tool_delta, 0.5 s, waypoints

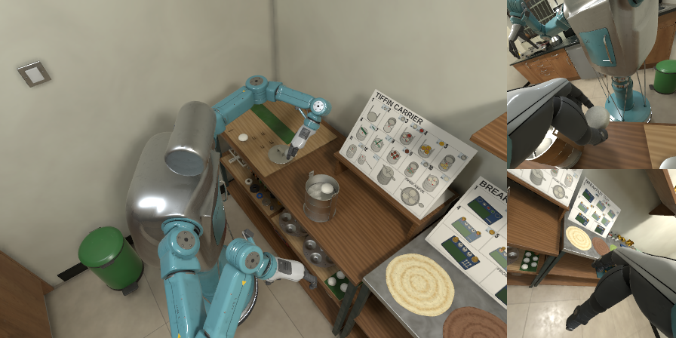R 24 895 355, 0 100 0, 100 0 -4, 96, tips 15 -12 123, 21 106 124, 4 106 125. L 71 986 933, -32 94 13, 43 1 90, 29, tips 15 -15 124, 15 -75 125, 6 -44 67. Base. Camera 1947, -6 75 65, 100 9 0

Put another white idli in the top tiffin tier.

R500500501500500500500t500500500i500500500 L379424449497500509485t500495500i500505500m500500501 B500500500
